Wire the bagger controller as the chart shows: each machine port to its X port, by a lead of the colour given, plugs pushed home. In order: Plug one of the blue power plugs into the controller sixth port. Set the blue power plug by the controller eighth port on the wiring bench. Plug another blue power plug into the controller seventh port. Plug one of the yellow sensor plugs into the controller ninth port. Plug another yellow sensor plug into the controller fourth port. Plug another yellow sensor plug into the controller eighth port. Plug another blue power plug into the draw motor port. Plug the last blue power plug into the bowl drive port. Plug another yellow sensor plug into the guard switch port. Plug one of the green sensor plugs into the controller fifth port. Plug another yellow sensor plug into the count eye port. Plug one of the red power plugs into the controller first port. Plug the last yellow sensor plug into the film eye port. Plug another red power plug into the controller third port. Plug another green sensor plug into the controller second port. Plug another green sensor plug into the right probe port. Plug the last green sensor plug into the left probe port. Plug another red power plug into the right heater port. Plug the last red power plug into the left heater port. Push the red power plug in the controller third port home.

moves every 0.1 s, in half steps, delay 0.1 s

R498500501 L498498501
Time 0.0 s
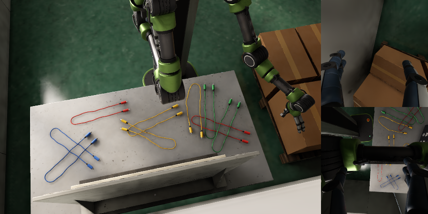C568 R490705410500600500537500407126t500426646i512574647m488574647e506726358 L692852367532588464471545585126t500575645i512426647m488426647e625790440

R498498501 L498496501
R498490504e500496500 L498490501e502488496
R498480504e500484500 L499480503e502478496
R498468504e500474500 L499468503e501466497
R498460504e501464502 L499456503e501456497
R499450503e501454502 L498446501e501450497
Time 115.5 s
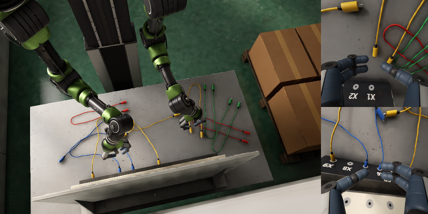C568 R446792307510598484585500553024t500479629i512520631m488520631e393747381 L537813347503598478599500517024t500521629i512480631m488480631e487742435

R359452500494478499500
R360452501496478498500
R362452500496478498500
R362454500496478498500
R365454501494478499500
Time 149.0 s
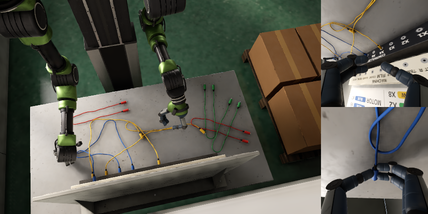C568 R377824309481597483551495414005t500491626i512513630m488512631e390747387 L507774334471584455583499444025t500522629i512480630m488480630e485733452

R505410504487464502500
R508408502491456504500t500512493i500489494m500488493
R511410502495454506500t500514491i500487493m500486492
R518414502496454508500t500515490i500486492m500485491
R526418502496454508500
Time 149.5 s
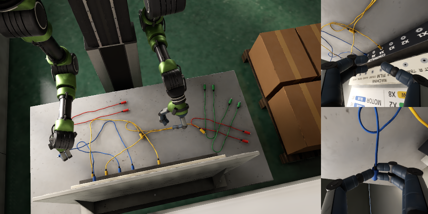C568 R378806309487595471571488430004t500491626i512513630m488512631e389746399 L507774334471584455583499444025t500522629i512480630m488480630e485733452

R540428502496452508500
R556440503496452505500t500513491
R574456505498452504500t500512492i500488493m500487492
R585470504499452503500t500510494i500490494m500488493
R593480509501452502500i500489494
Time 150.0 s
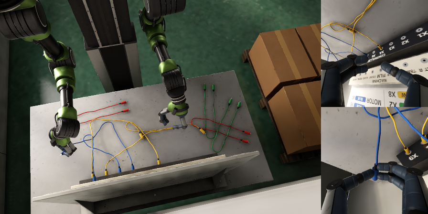C568 R388791309494593465590490458004t500491626i512513630m488512631e385745404 L507774334471584455583499444025t500522629i512480630m488480630e485733452

R596484509501452502500t500512492i500487493m500486492
R597482511501452502500t500514490i500486492m500485491
R600482504502452503500i500485491m500484490
R603482490503452505500t500515490
R604484475507454507500
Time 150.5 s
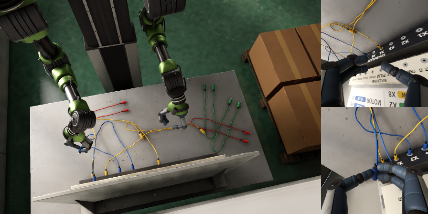C568 R408787311503594465599493491004t500491626i512513630m488512631e379745402 L507774334471584455583499444025t500522629i512480630m488480630e485733452

R605484452512456511500t500513491i500486492m500485491
R604486436516460513500t500510494i500489494m500488493
R594492426519464514500
R583502423519470514500
R565512431514478510500
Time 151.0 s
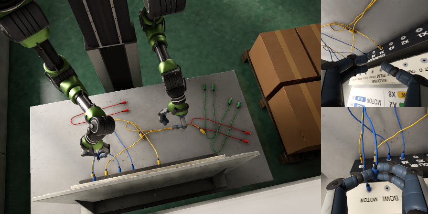C568 R429785301505597475598500521004t500491626i512513630m488512631e389747384 L507774334471584455583499444025t500522629i512480630m488480630e485733452

R545518442508486504500t500511493
R525520456503492501500t500512492i500487493m500486492
R513520467t500514490i500486492m500485491
R506514481t500513491
Rt500510494i500489494m500488493
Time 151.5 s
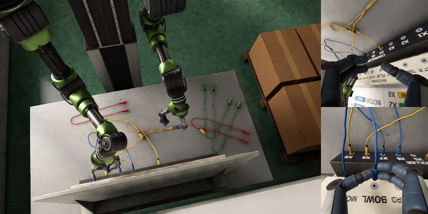C568 R439788289503598482595503532004t500491626i512513630m488512631e400746371 L507775334471584455583499444025t500522629i512480630m488480630e485733452

hold
hold
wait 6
R497498499
R498498497497500499500
R499496491
